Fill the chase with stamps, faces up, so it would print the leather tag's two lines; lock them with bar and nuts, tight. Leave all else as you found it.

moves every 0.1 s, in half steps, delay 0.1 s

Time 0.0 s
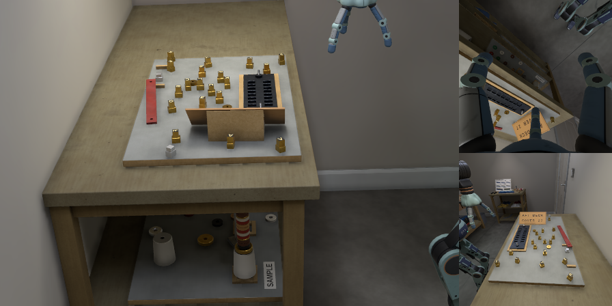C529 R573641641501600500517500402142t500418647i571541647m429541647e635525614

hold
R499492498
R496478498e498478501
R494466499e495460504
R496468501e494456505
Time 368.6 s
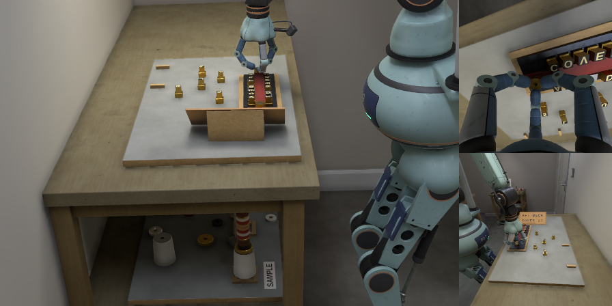C529 R514668665500600500413500451018t500483632i515509633m486508633e554529649

R500502497497620500500
R500502497498620501500
R500502497498620501500
R500502497498620501500
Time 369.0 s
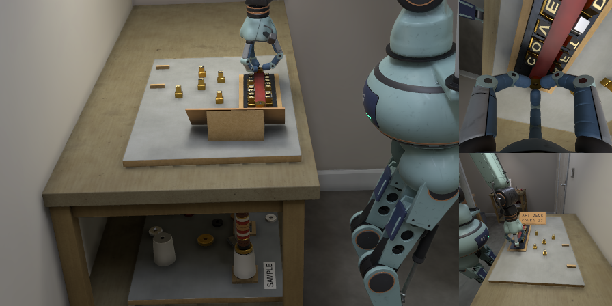C529 R514668665500600500407500537018t500483632i515509633m486508633e554530649

R499502498499622498500
R499502498499622498500
R499502498498620501500
R499502498498620501500
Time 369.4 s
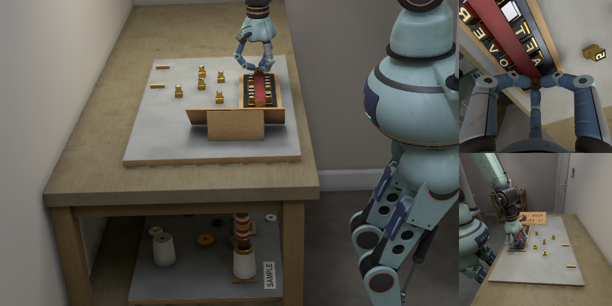C529 R514668665501600500472500596018t500483632i515509633m486509633e554530649

R499502498498622501500
R499502498500620500500
R499502498500620500500
R497502500498620501500
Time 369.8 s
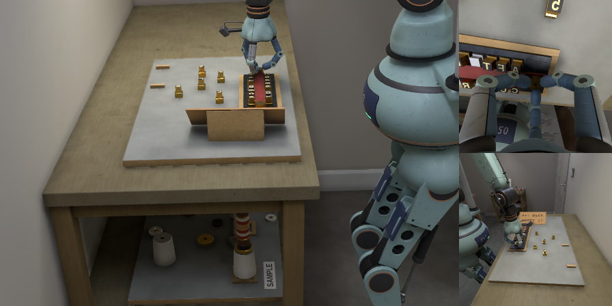C529 R514668664500600500549500587018t500483633i515508633m486509632e554530649

R498502501498620501500
R500502500500620500500
R500502500500612500500t500504497i494497496m504497498
R500502500500570500500
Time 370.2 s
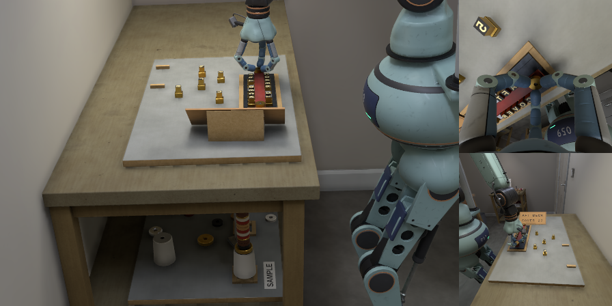C529 R514668664500600500600500506018t500483633i515508633m486509632e554530649

R500502500500526500500
hold
hold
Rt500503498i495498497m503498499
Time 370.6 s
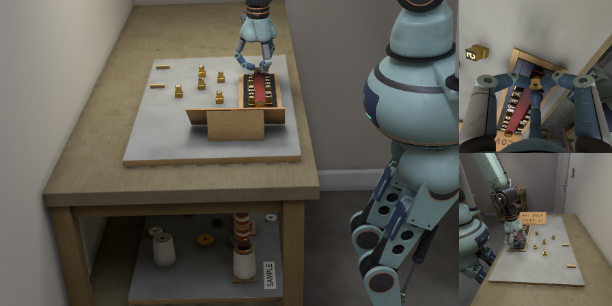C529 R514668664500600500599500485018t500482632i515508632m486508632e554530649

Rt500501499i498499499m501499499
Rt500499500i501501500m499501500
Rt500497500i503502500m497502500
Rt500497500
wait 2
R498496501m499500500
R498492501500492500500
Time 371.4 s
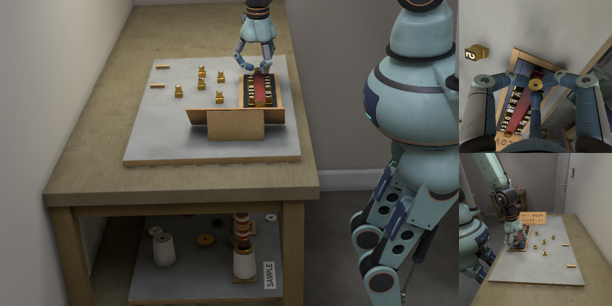C529 R514668664500600500599500485024t500480632i518510633m483510632e554530649

R501494502500450500500
R503498500500406500500
R500500500500384500500
R500500500502382499500
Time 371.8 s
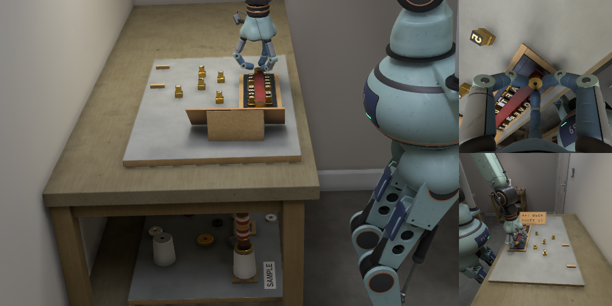C529 R514667664500600500595500532025t500479632i518510633m482510633e554529649

R500502500502380499500
R500502500500380500500
R500500500500380500500
R500500500502382499500
